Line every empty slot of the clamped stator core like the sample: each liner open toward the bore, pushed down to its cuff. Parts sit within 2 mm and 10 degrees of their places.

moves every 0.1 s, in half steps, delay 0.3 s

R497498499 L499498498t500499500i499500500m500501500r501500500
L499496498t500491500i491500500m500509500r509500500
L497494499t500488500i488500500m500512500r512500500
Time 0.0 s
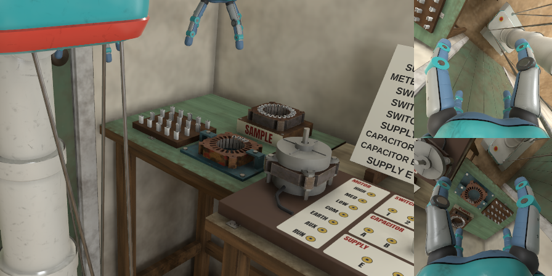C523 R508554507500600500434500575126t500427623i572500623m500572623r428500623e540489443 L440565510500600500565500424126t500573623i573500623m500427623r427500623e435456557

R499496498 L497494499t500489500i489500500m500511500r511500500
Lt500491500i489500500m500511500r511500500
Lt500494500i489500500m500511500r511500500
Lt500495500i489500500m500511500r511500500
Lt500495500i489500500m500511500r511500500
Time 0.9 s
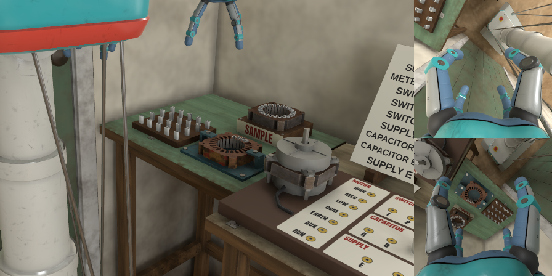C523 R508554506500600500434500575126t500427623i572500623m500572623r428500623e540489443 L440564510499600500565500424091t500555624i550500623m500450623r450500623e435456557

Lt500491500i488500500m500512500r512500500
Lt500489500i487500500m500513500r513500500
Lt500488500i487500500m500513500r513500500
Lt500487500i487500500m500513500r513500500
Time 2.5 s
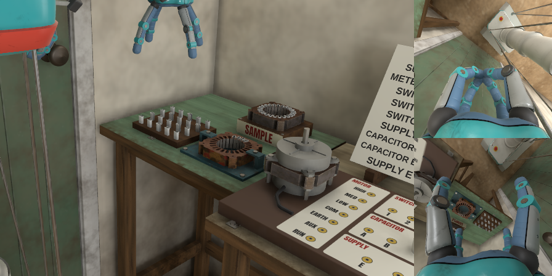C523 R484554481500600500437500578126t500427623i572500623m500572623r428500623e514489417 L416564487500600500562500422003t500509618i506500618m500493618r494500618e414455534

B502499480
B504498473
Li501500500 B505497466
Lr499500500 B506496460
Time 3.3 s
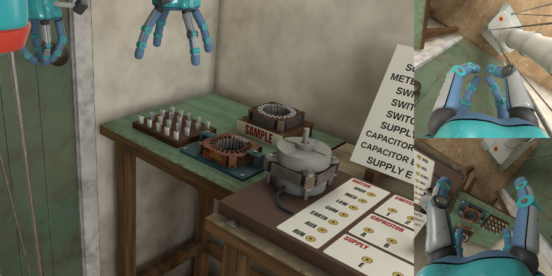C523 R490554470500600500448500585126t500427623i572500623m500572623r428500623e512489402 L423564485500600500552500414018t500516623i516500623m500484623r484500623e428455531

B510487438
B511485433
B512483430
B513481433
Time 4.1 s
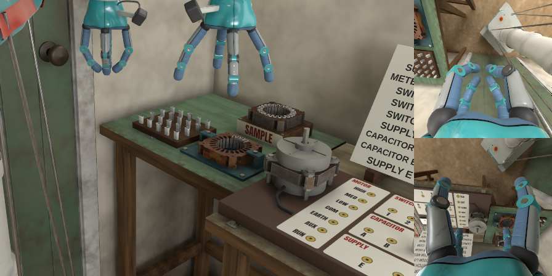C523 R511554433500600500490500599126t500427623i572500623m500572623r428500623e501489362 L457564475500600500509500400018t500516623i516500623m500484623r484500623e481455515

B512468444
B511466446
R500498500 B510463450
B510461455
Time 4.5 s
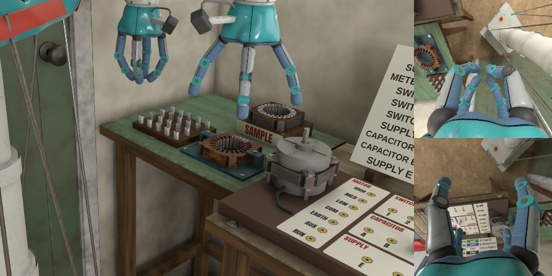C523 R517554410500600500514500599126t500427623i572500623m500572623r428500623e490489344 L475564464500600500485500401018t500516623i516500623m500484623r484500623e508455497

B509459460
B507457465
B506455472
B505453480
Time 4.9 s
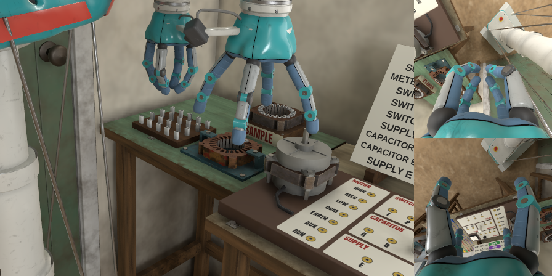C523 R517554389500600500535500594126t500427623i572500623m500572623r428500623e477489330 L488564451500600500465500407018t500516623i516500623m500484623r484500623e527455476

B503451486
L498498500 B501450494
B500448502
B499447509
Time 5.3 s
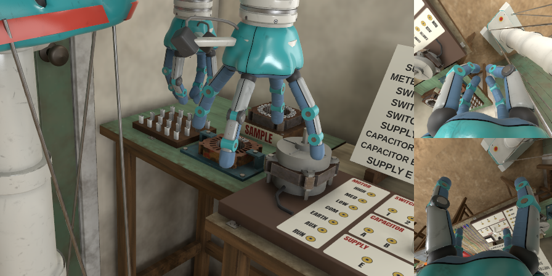C523 R516554375500600500549500587126t500427623i572500623m500572623r428500623e467489322 L496564440500600500451500413018t500516623i516500623m500484623r484500623e539455459

hold
hold
hold
hold
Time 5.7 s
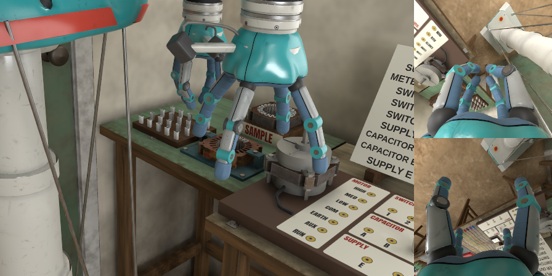C523 R516554370500600500552500585126t500427623i572500623m500572623r428500623e466489320 L499564436500600501447500415018t500516623i516500623m500484623r484500623e542455454

hold
hold
hold
hold
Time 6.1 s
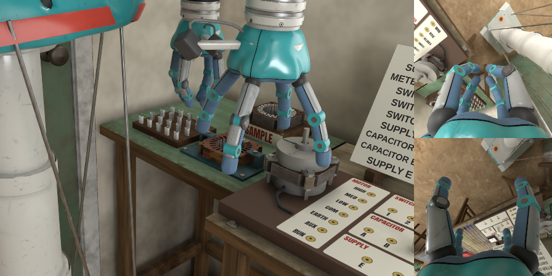C523 R517554372500600500550500587126t500427623i572500623m500572623r428500623e467489321 L498564438500600500449500414018t500516623i516500623m500484623r484500623e541455456

hold
hold
B500500500
L498498498500498500500
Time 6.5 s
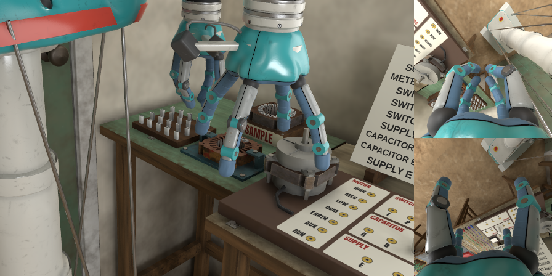C523 R516554371500600500551500586126t500427623i572500623m500572623r428500623e466489320 L499564437500600500448500414018t500516623i516500623m500484623r484500623e542455455

L494500496498496502500
R494498496500502500500 L488500488498492502500
L476498486496488502500
R494496502 L474500486494484504500e508528502
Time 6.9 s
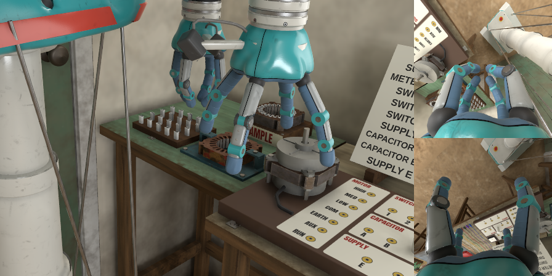C523 R518554371499600500551501586126t500427623i572500623m500572623r428500623e468489320 L500564437499600500450500414018t500516623i516500623m500484623r484500623e542455455

R502498504500498500500 L474500480494478506500e512534506
L474500474494472506500e510538502
R502498500 L466500470492468508500e510544502
R498496502 L460496466490464510500e510552506
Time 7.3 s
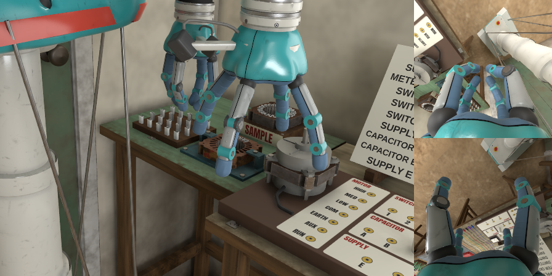C523 R516554371500600500552500585126t500427623i572500623m500572623r428500623e466489320 L495564434498600497456497410018t500516623i516500623m500484623r484500623e543458454

L458492464490458512500e510556508
L460490460490452514500e510562510
L462486454490448516500e508564510
L462482450490444520500e504568512
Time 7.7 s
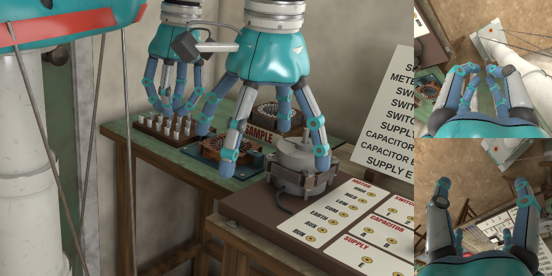C523 R517554371499600500551500586126t500427623i572500623m500572623r428500623e466489320 L488564427493599491479489403018t500516623i516500623m500484623r484500623e545468455

L464476448492438522500e504574516
L470470448492432526500e500574520
L478468450492426528500e496576522
L488464450494420530500e494580526
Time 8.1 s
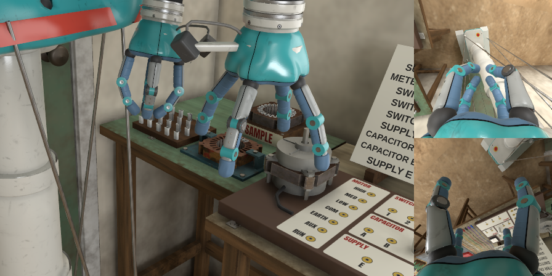C523 R517554371499600500551500586126t500427623i572500623m500572623r428500623e466489320 L480562417487597480518482403018t500516623i516500623m500484623r484500623e546481457

L498462450496414534500e488584528
L512460454496410538500e482584534
L524462462498406542500e478582540
L538464470502402544500e474582542
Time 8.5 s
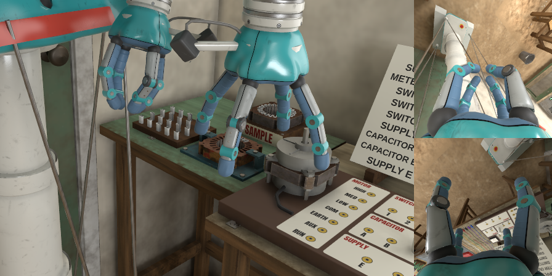C523 R517554371499600500551500586126t500427623i572500623m500572623r428500623e466489320 L475555405482592466569487429019t500516623i516500623m500484623r484500623e545498461

L550468476504398546500e468580542
L562474484504394550500e462580546
L574478490502392552500e456576548
L586482494498388556500e450574548
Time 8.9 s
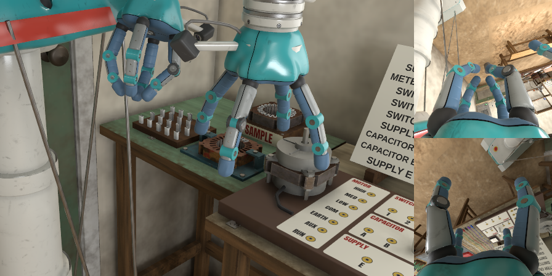C523 R517554371499600500551500586126t500427623i572500623m500572623r428500623e466489320 L481547396484587453599514491019t500516623i516500623m500484623r484500623e541515469

L598488499494386558500e444570546
L610498509492384558500e440566546
L618508527492382558500e436560546
L620520547492382558500e434554544
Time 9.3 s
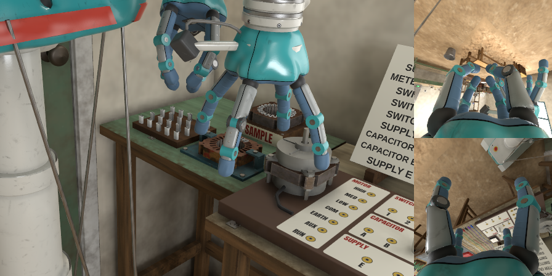C523 R517554371499600500551500586126t500427623i572500623m500572623r428500623e466489320 L497543393492582444562548562019t500516623i516500623m500484623r484500623e532532479

L618526565490384556500e436546540
L612524575490388552500
L604520581490390550500
L596518585488396546500
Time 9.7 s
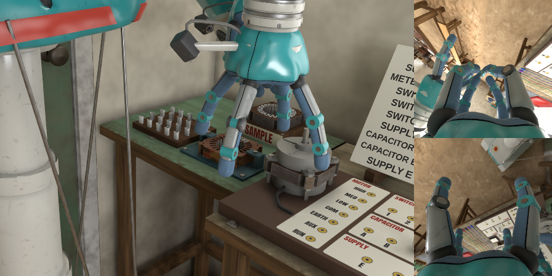C523 R517554371499600500551500586126t500427623i572500623m500572623r428500623e466489320 L523545398509579439471560574019t500516623i516500623m500484623r484500623e518545489

L584518588486402542500
L571520592486406538500e464516510
L561524596488408536500e468514510
L549526598488412534500e470512510
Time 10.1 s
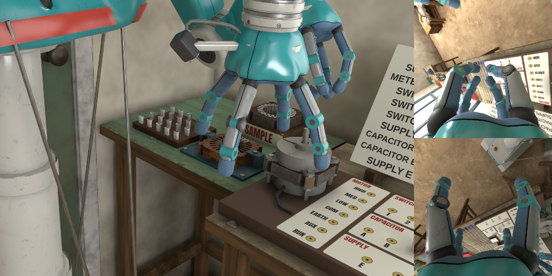C523 R517554371499600500551500586126t500427623i572500623m500572623r428500623e466489320 L546550415526581447410540518019t500516623i516500623m500484623r484500623e507551494

L537528596488418532500e470512508
L527528594488424530500e470510506
L519528590490430526500e472508506
L512526582492436522500e476508506
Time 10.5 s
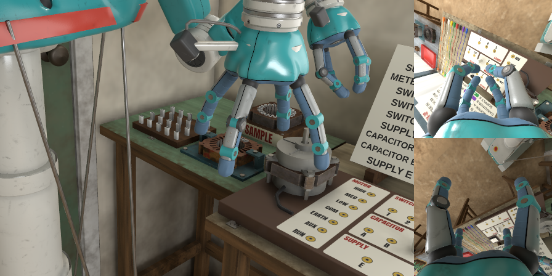C523 R517554371499600500551500586126t500427623i572500623m500572623r428500623e466489320 L561556436535585460414512451019t500516623i516500623m500484623r484500623e500555496

L506524574492444520500e478508506
L502522566494450518500e480506504
L498520558494456516500e482504504
L496516546496464512500e486504504
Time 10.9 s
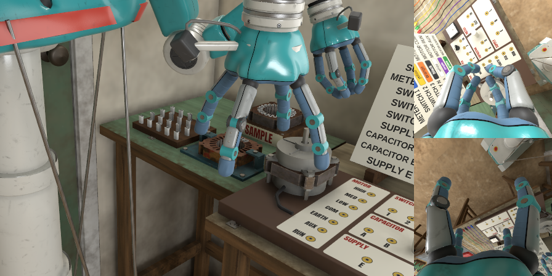C523 R517554371499600500551500586126t500427623i572500623m500572623r428500623e466489321 L566562456535589471450492414019t500516623i516500623m500484623r484500623e494557497

L496512538498474508500
L496506526498482506500
L498502516498488504500
L498500506
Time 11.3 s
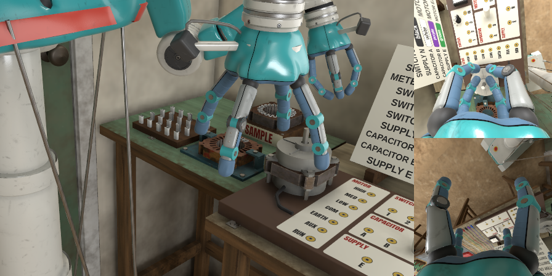C523 R517554371499600500551500586126t500427623i572500623m500572623r428500623e466489321 L566567469533592478483483403019t500516623i516500623m500484623r484500623e490558498

hold
hold
hold
B501499504
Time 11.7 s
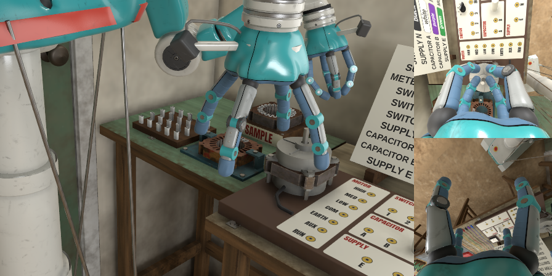C523 R517554371499600500551500586126t500427623i572500623m500572623r428500623e466489321 L565568473532593481493482402019t500516623i516500623m500484623r484500623e489558498

B503499513
B505500525
L498498504 B508500537
R500496504 B510502546
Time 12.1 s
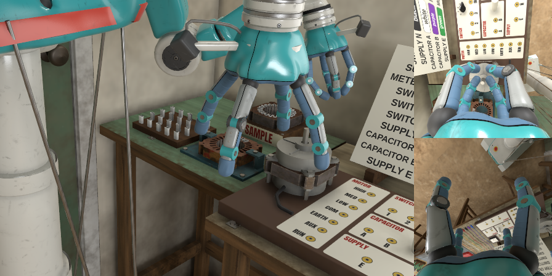C523 R517554371500600500551500586126t500427623i572500623m500572623r428500623e467489320 L565568473532593481493482402019t500516623i516500623m500484623r484500623e489558498

L502498502 B512503556
B514504565
R500498502 L500498502 B516506570
R500498502 B518508571
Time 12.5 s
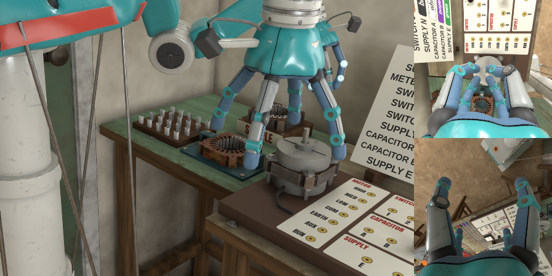C523 R523554377500600500543500590126t500427623i572500623m500572623r428500623e478489322 L562568483534593484502482402019t500516623i516500623m500484623r484500623e485558501

B519510569
B519512564
B518514559
B518516555
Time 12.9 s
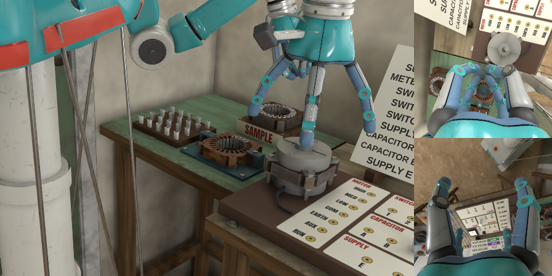C523 R539554399500600500519500598126t500427623i572500623m500572623r428500623e514489336 L550568511537593493527482405019t500516623i516500623m500484623r484500623e468558509

B519519552
B519521550
B517522547
B515523539
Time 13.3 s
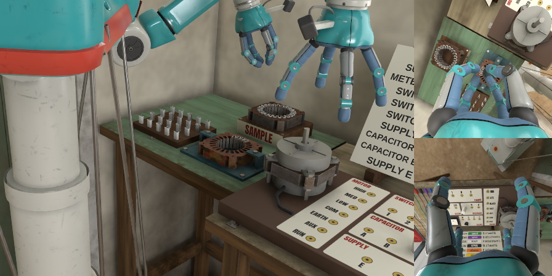C523 R548554418500600500498500600126t500427623i572500623m500572623r428500623e533489348 L535568529538593501546482413019t500516623i516500623m500484623r484500623e457558510

B513525528
B510527519
B507528510
R499498499 L500498500 B504529500
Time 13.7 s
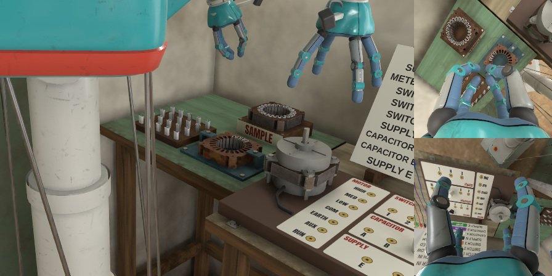C523 R555554437500600500478500598126t500427623i572500623m500572623r428500623e553489366 L520568544537593508562482424019t500516623i516500623m500484623r484500623e447558510

L500496497 B501530491
hold
hold
hold
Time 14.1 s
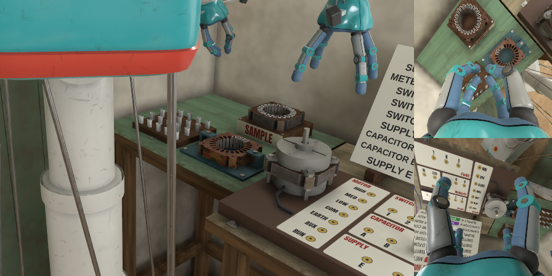C523 R558554446500600499470500595126t500427623i572500623m500572623r428500623e561489374 L514569550536593511568482429019t500516623i516500623m500484623r484500623e445558510

hold
hold
hold
L499502501500500503500 B500500500
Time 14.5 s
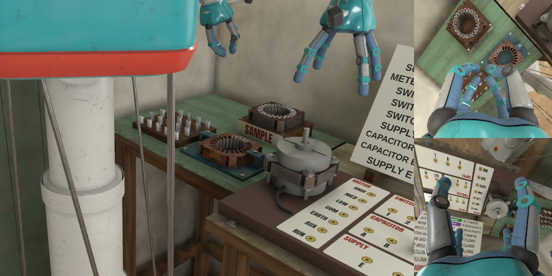C523 R558554444500600500472500596126t500427623i572500623m500572623r428500623e561489373 L516568549536593510567482428019t500516623i516500623m500484623r484500623e446558510

L494508505501500504500
L492526515501498513500
R497496500 L484546523501496521500
R494496503 L474568537503496530500
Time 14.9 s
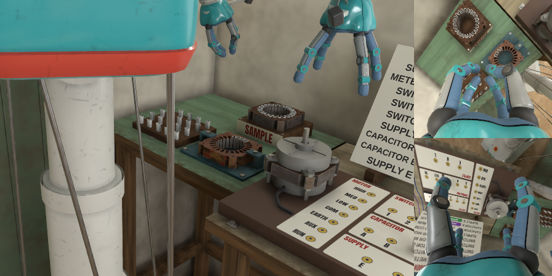C523 R558554444500600500472500596126t500427623i572500623m500572623r428500623e561489372 L517569549535593510567482428019t500516623i516500623m500484623r484500623e447558511

L473586547503496538500
R500498500 L475596550503494541500
L478594547503494541500
L480576537504496534500
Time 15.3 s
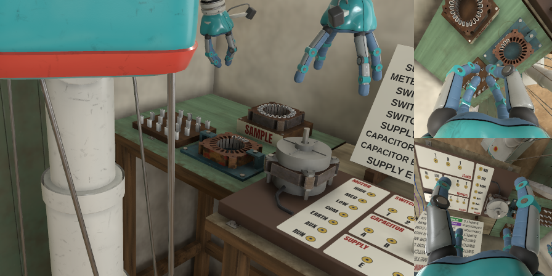C523 R558554444500600500472500596126t500427623i572500623m500572623r428500623e561489373 L514579554521597512570493429019t500516623i516500623m500484623r484500623e446557513

R497496497 L483556529503498524500
L491534517502498514500
L498514507501500507500
R499498499 L499504501500500503500
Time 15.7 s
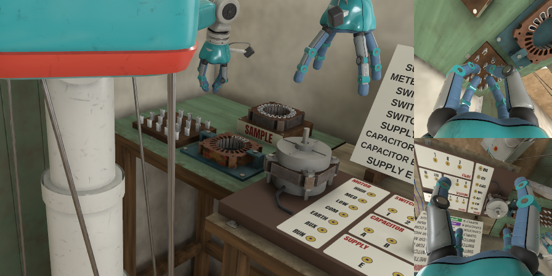C523 R558554445500600500472500596126t500427623i572500623m500572623r428500623e561489373 L508599564491599514572516432019t500516623i516500623m500484623r484500623e451554519

hold
hold
L499496499
R499498499
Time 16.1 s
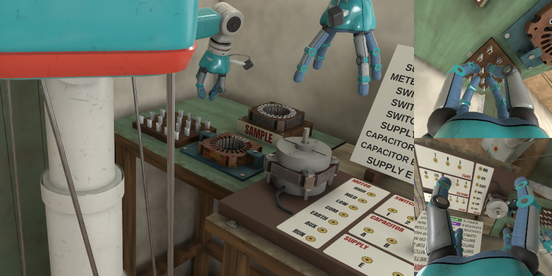C523 R558554444500600500472500596126t500427623i572500623m500572623r428500623e561489373 L507604567484598514571522433019t500516623i516500623m500484623r484500623e454553520

hold
hold
hold
L500504497
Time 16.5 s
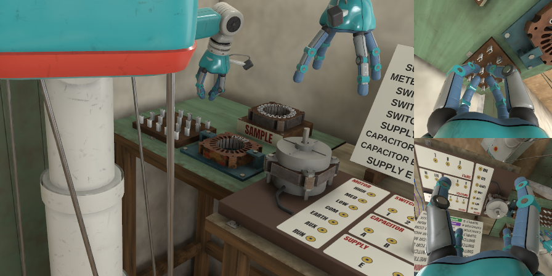C523 R558554444500600500472500596126t500427623i572500623m500572623r428500623e561489373 L507604567484598514571522433019t500516623i516500623m500484623r484500623e454553520

L504514496
L509538492
L510560491
L508556490e511500498
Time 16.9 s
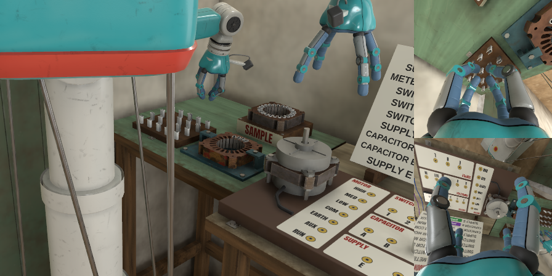C523 R558554444500600500472500596126t500427623i572500623m500572623r428500623e561489373 L507604567484598514571522433019t500516623i516500623m500484623r484500623e454553520

L505536493
L501514499
hold
hold
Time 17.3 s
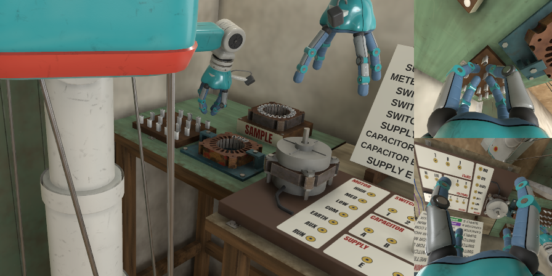C523 R558554444500600500472500596126t500427623i572500623m500572623r428500623e561489373 L509615565483598514571522433019t500516623i516500623m500484623r484500623e457553519

hold
hold
hold
hold
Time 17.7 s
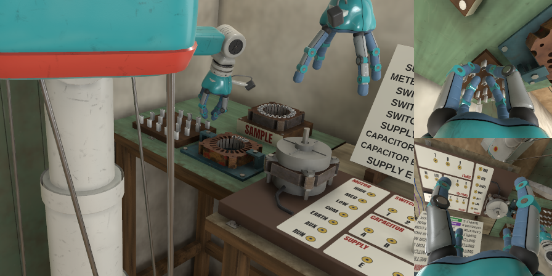C523 R558554444500600500472500596126t500427623i572500623m500572623r428500623e561489373 L509617565484598514571522433019t500516623i516500623m500484623r484500623e457553519

L496516501503502497500
L494534503503502494500
L493532501
L497520500t500495500i496500500m500504500r505500500
L500508500t500494500i495500500m500505500r506500500
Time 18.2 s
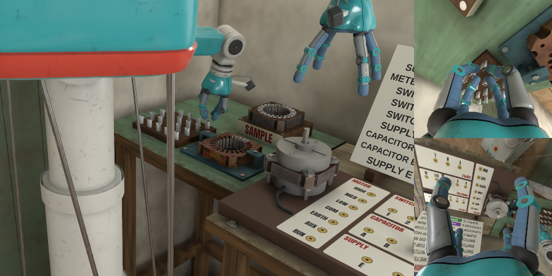C523 R558554444500600500472500596126t500427623i572500623m500572623r428500623e561489373 L509619565485598515571522433019t500516623i516500623m500484623r484500623e457553519

Li495500500m500505500
Lt500494500i494500500m500506500r506500500
Lt500500499i494500499m500501499r506500499
Lt500500499i494500500r506500500
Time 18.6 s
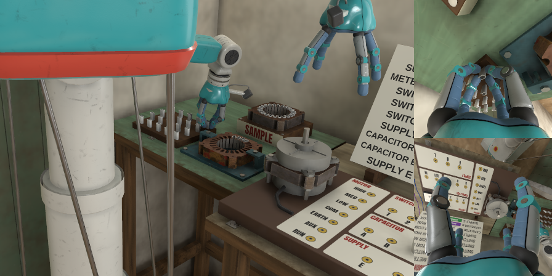C523 R558554444500600500472500596126t500427623i572500623m500572623r428500623e561489373 L509624565486598515571521432013t500513624i514500623m500486623r486500624e458553518

Lt500498498i498500499m500503498r503500499
Lt500492498i494500497m500509497r506500497
hold
L499494499r506500496
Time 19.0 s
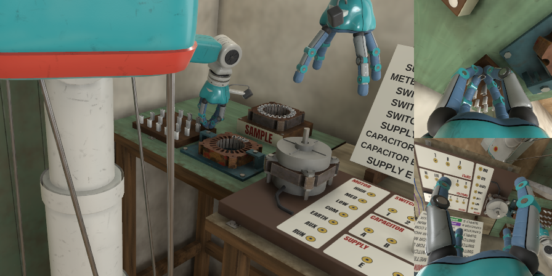C523 R558554444500600500472500596126t500427623i572500623m500572623r428500623e561489373 L509624565486598516571521432012t500512624i510500624m500486624r491500624e458553518

L499488499t500494497
L497470500
L499454499
L505448493500496500500
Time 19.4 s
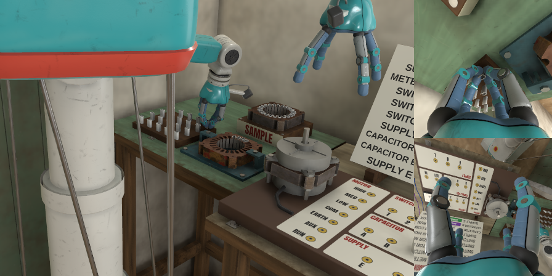C523 R558554444500600500472500596126t500427623i572500623m500572623r428500623e561489373 L509624565486598516571521432010t500511625i509500624m500487624r492500624e457554518

L512450481499488499500
L535468452499470496500
L556488422497452494500
L574496397496438496500i493500496r504500498
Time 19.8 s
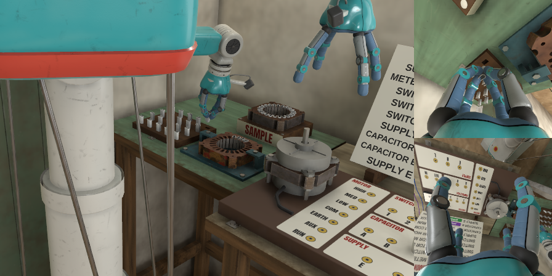C523 R558554444500600500472500596126t500427623i572500623m500572623r428500623e561489373 L509616565486598516572521433010t500511624i509500624m500487624r492500623e456554518

L583496386496430496500
L577498392496432496500
L565498408497442497500e555488450
L542502440497462500500
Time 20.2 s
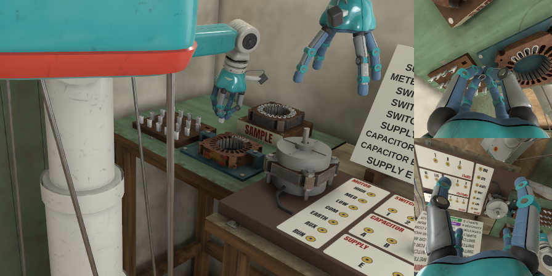C523 R558554444500600500472500596126t500427623i572500623m500572623r428500623e561489373 L520612549486599509590516460010t500511624i509500624m500488624r492500623e465555508

L520506468499480499500
L505510487500492500500
L500508497500498500500
L500504500
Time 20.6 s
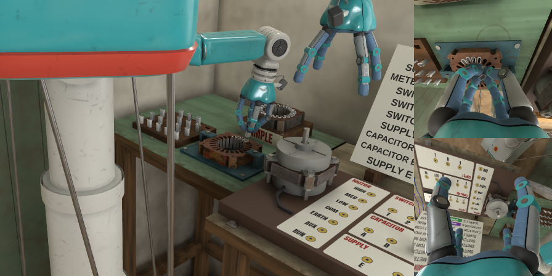C523 R558554444500600500472500596126t500427623i572500623m500572623r428500623e561489373 L534612530486599500599514499010t500511624i509500623m500488624r492500623e477553497

hold
hold
hold
hold
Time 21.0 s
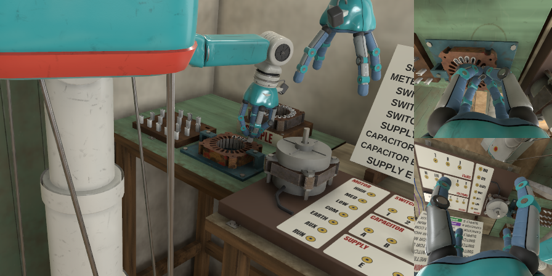C523 R558554444500600500472500596126t500427623i572500623m500572623r428500623e561489373 L535615528486599500599514503010t500511624i509500623m500488624r492500623e478553496

hold
hold
L493500498501504489500t500489494i486501492m501515492r512501494
L490504498501508480500t500481488i476501483m501525483r522501485
